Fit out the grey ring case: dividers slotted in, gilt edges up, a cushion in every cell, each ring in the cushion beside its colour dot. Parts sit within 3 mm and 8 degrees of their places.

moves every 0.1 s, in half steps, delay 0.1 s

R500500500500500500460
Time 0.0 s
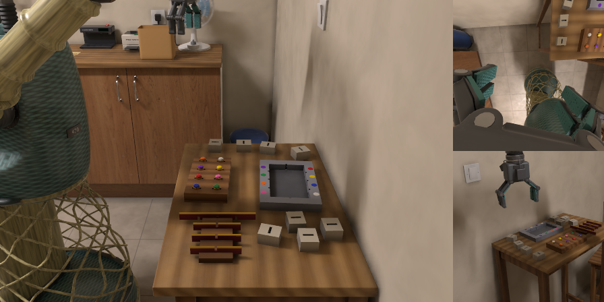C527 R467556584500600501464501407112e438508468

R502504488500500500460
R505510470500500500460
R512520441500498500460
R519530412500496500460
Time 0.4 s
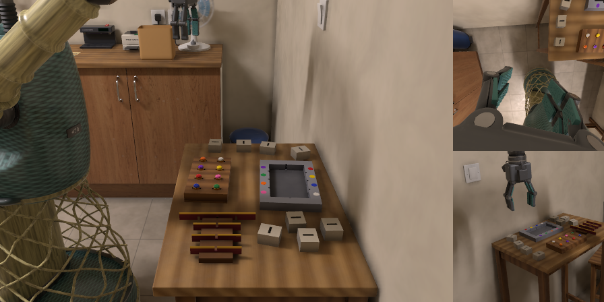C527 R469559577500600501464501407057e438510461

R522536394500494500472
R524538388500494500500
R524538388500494502500
R524538386498492502500
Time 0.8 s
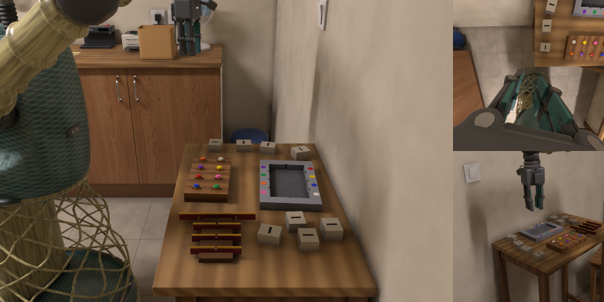C527 R474567553500600501469501405028e437518439

R524540386498492500500
R524540386498492500500
R524538386498490502500
R524538388500490502500
